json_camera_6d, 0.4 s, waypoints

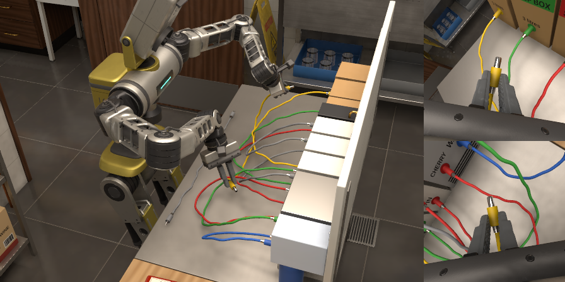R 56 125 1645, 31 89 32, -88 40 -27, 14. L 273 -199 2003, 48 18 86, 23 92 -32, 14. Base. Camera 1297, -4 -79 -62
{"right": {"position": [0.056, 0.125, 1.645], "rotation": [0.370, 0.198, -0.908, -0.876, 0.401, -0.269], "gripper": 0.014}, "left": {"position": [0.273, -0.199, 2.003], "rotation": [0.844, -0.356, -0.401, 0.233, 0.917, -0.324], "gripper": 0.014}, "base": [0.000, 0.000, 0.000]}

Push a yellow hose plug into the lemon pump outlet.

{"right": {"position": [0.079, 0.116, 1.612], "rotation": [0.595, 0.095, -0.798, -0.683, 0.583, -0.440], "gripper": 0.000}, "left": {"position": [0.244, -0.101, 1.874], "rotation": [0.813, -0.101, -0.574, -0.023, 0.979, -0.204], "gripper": 0.000}, "base": [0.000, 0.000, 0.000]}
